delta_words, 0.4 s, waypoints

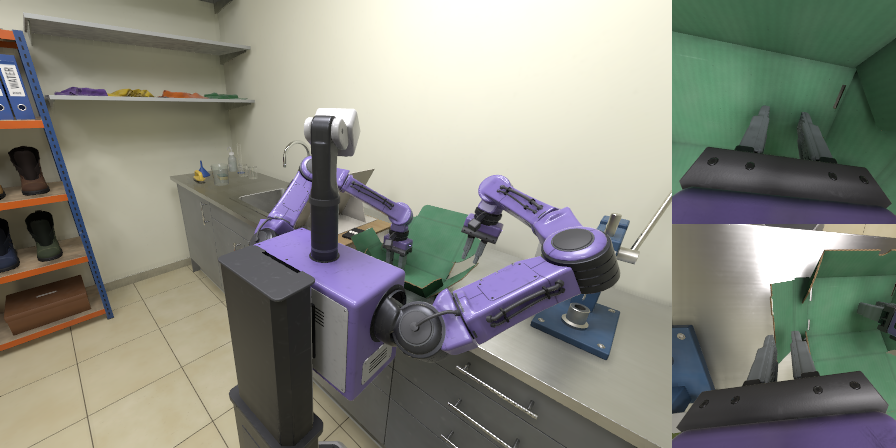R 414 422 802, -12 99 9, -82 -15 56, 22. L 231 564 974, 0 100 0, -73 0 69, 40. Base. Camera 579, 1 37 93, 100 -2 0

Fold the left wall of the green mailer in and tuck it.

R left 14 down 5 away 33 ccw 52 tipright 5 open 51 L down 4 away 1 tipaway 0 open 1 B500500500
